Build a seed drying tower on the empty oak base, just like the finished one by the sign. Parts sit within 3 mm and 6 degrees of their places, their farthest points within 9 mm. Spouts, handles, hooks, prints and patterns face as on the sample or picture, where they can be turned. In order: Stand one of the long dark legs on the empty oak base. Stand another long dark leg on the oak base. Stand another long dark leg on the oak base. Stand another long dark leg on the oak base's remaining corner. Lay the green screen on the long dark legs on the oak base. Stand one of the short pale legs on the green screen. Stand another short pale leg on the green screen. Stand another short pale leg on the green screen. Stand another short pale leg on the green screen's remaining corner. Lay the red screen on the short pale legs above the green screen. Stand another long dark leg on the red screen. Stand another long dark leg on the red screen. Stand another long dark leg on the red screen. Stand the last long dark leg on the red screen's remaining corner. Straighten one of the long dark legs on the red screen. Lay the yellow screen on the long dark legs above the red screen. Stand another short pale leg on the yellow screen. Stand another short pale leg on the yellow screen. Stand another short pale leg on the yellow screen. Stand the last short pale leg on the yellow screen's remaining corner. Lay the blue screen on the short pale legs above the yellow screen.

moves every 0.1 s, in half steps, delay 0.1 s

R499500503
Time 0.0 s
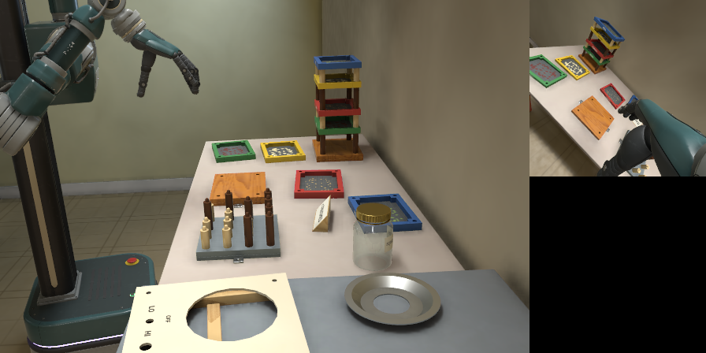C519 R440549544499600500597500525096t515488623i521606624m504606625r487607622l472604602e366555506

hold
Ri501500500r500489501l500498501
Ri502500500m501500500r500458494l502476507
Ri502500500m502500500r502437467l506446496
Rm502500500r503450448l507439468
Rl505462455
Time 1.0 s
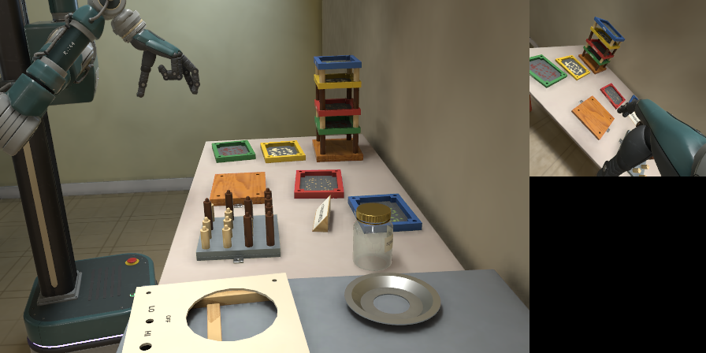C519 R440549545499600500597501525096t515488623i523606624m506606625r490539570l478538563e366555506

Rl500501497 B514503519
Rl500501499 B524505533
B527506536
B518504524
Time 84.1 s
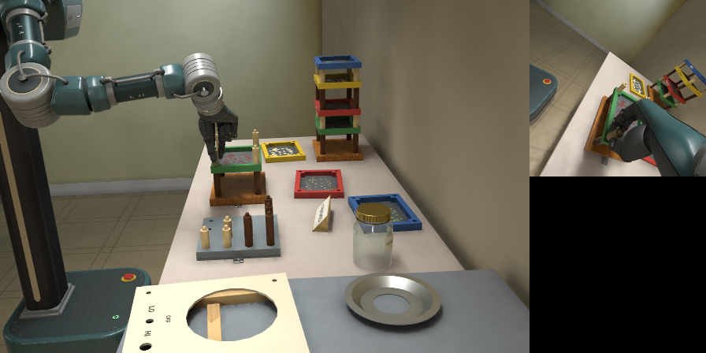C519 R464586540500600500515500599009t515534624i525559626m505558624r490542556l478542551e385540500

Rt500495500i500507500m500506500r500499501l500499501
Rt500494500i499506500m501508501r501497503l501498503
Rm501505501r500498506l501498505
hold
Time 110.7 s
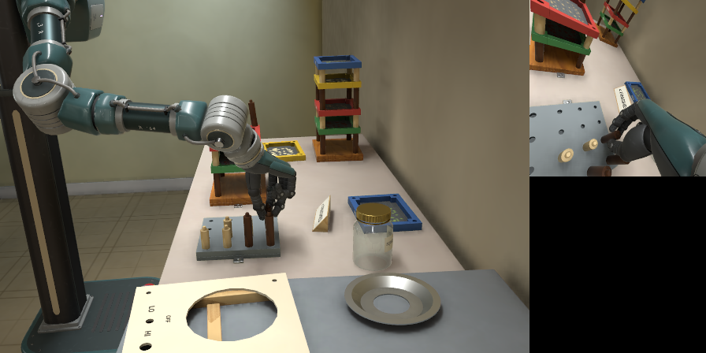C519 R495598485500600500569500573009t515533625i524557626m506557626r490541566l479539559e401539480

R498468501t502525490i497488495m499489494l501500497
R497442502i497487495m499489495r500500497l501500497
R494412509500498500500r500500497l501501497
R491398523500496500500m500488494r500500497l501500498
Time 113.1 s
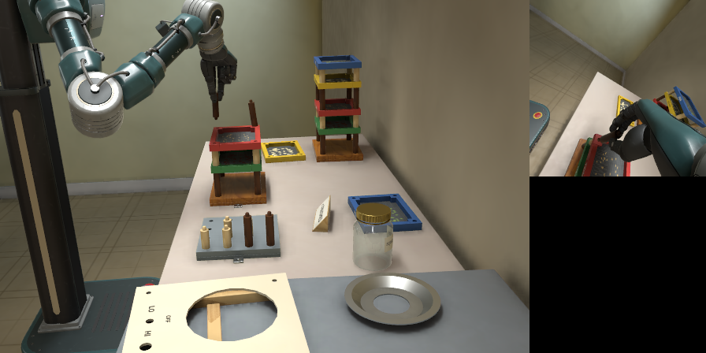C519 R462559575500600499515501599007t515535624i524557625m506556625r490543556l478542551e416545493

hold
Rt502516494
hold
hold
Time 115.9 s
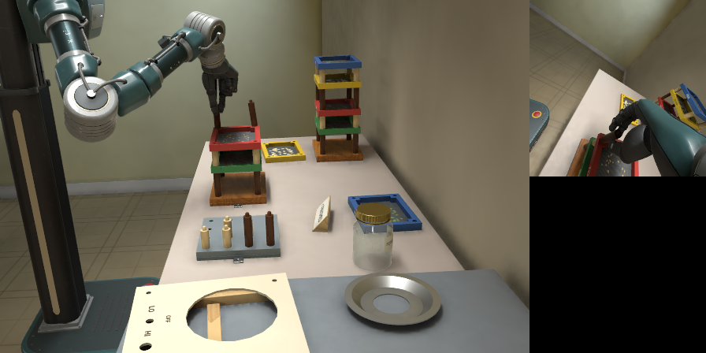C519 R463566575500600500515500599012t515531624i526558625m507558625r490543556l478542551e413547493

R497468502t500495500i499508500m500510500r500499502
R501446497t500497500m500507501r500498506l501498505
R506444470500504500500i499503500r500499504l501499504
R512460439500510500500r501497504l501499506
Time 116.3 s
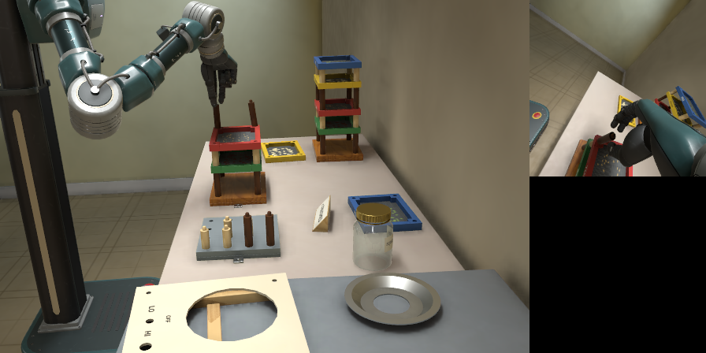C519 R463558573500600500516500599024t515527624i525566625m507567625r490541561l478540555e417544492

R517494410500516500500i499500500m500499500r500499505e450470442
R518522397500518500500l501499503e430472441
R519540391500518500500r500501503l500500502e422470444
R522542392500520500500l500500501e428468449
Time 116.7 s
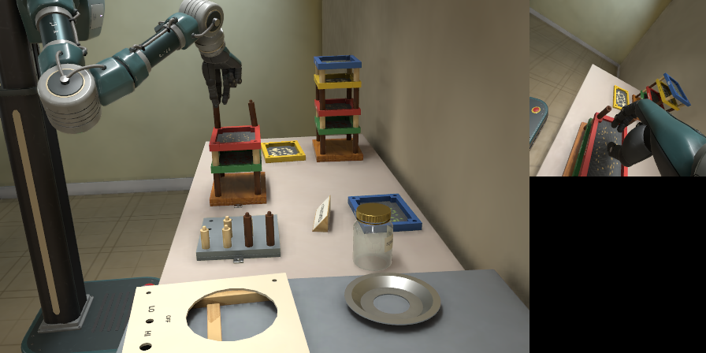C519 R467560554500600500527500596024t515527624i524566625m507566625r490540565l479539559e405538480

R524540391499520498500e435468459
R521540390499518498500e443472468
R521540390499518498500
R522542392498520501500
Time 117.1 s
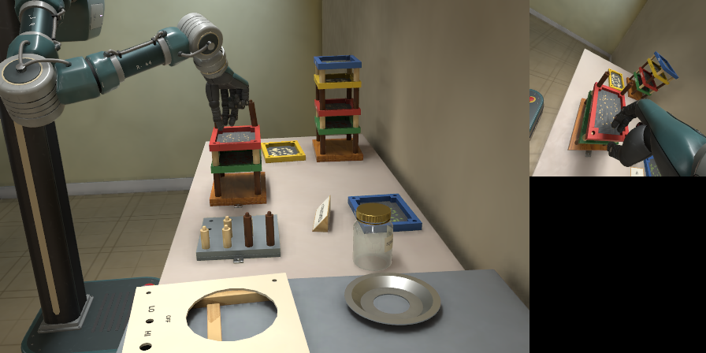C519 R472569532500600501539499592024t515527624i524566625m507566625r490540566l479539560e393533473

R522540392498520501500
R522540392500518500500
R521540390499518498500
R521540390499520498500
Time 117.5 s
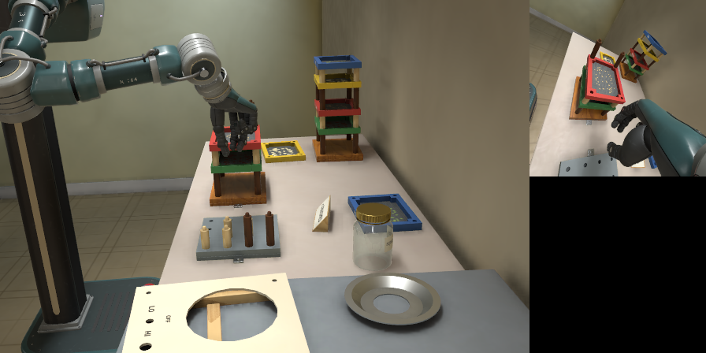C519 R477577509500600501551499586024t515527624i524566625m507566625r490540566l479539560e388531472

R520538393499520498500
R520538393499520498500
R522538395498518501500
R519538399498518501500
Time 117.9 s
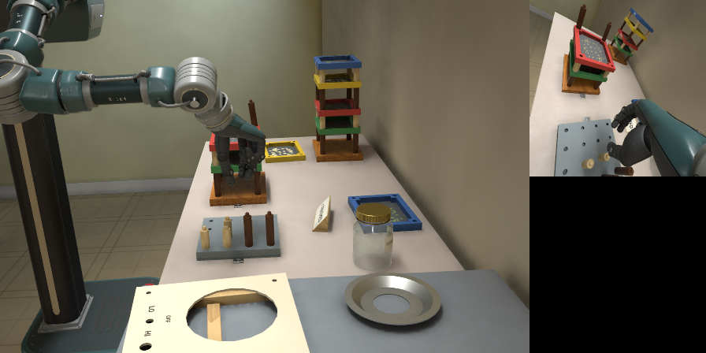C519 R482585488500600501562499578024t515527624i524566625m507566625r490540566l479539560e388532472

R517532417500514500500
R511522440499512498500
R505510468
hold
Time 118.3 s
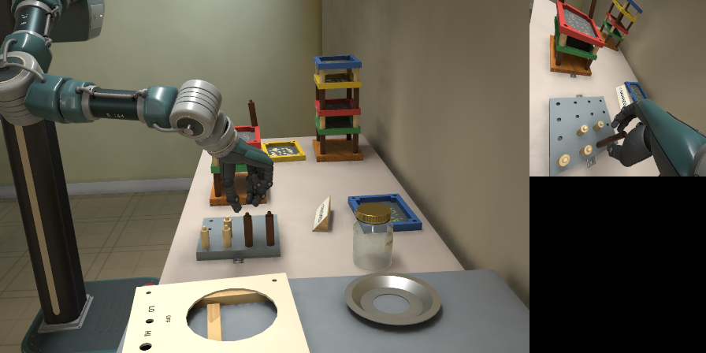C519 R485590474500600501569499573024t515527624i524566625m507566625r490540566l479539560e392532473

hold
hold
hold
R498516501
R498532501t500502500i500498500m499497500
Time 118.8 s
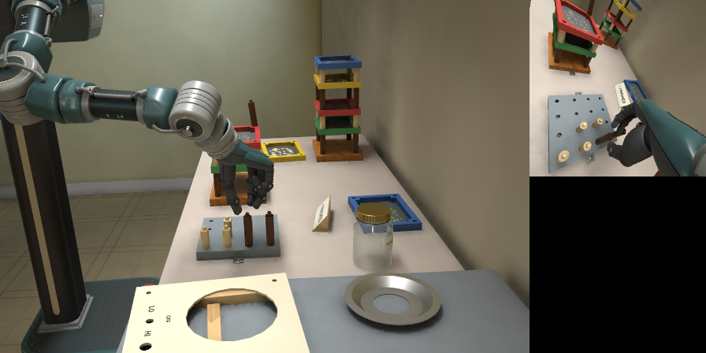C519 R485590474500600500569500573024t515527624i524566625m507566625r490540566l479539560e392533473

R497540502t500504500i500495500m499495500
R498534501t500504500m500495500
R497522502t500504500i500495500m500495500
Rt500503500i500495500m500495500
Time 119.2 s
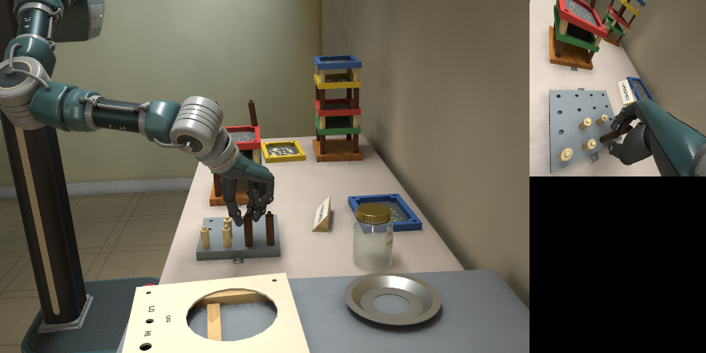C519 R485598474500600500569500573015t515531624i524562625m506561625r490540566l479539560e393536475

Rt500503500i500495500m500495500
Rt500504500i500496500
Rt501505499i499498499m500498499
R499492503t502515495i498494497m500494496r500500498l500500498
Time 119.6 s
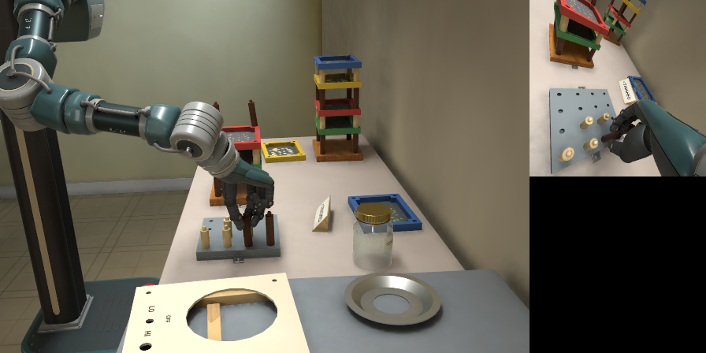C519 R485598474500600500569500573010t515533625i524558626m506557626r490540566l479539560e393536475

R499470503t503523490i498490495m499490494r500500497l501500497
R499448510500498500500t502523490i498488495m499489494
R499434539500490500500t502523491i498486495m499488494r500500497l501501497
R501434571500482500500t501520492m500489495r500500497
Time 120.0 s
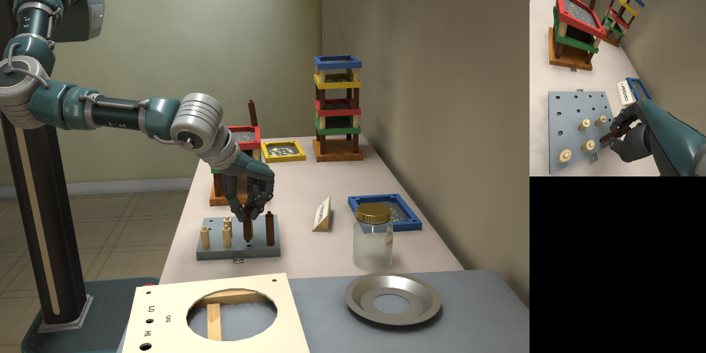C519 R485592475500600500568500573005t516537623i524559625m506556624r490540563l479539557e392533473

R502440594500476500500l500500498
R503448603500474500500m499490495r500500497l500500498
R503452606500472500500
R503452606500472500500t502521491r500501497l500501498
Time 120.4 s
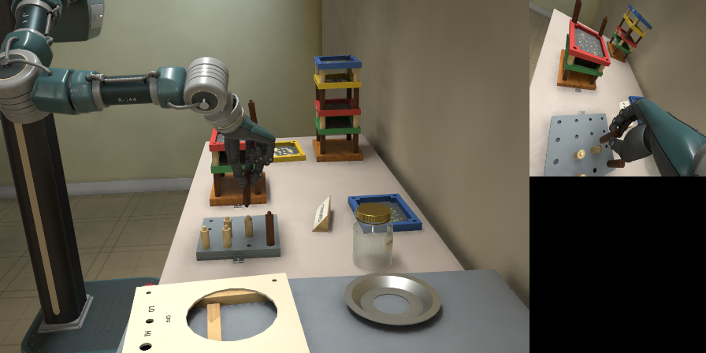C519 R486581493500600500555500584005t515536623i525558625m506555625r490540559l479540554e394531473

R503452606500472500500
R504452608500472500500i496485494m500493497l500501498
R504452608502472499500t502520492r499501499
R504454608503472501500
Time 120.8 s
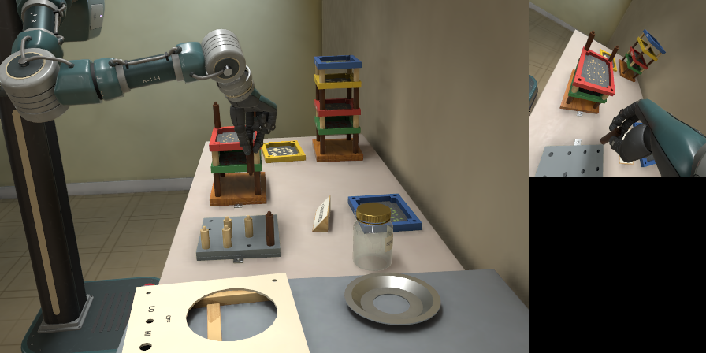C519 R487571514500600499538501593003t515537623i525558626m505553624r491541557l478541552e403532475

R503454606501472502500
R502456602500474500500r500501499
R500462584500480500500
R499474560502484499500i495484493m501494497r500501499
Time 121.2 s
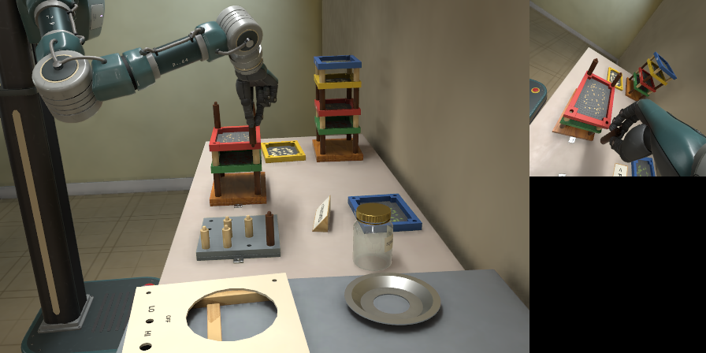C519 R487562535500600499520501598003t515537623i525558626m505553624r490542556l478541551e414534481

R499486532
hold
hold
R498498501t500517493i497483493m500497498
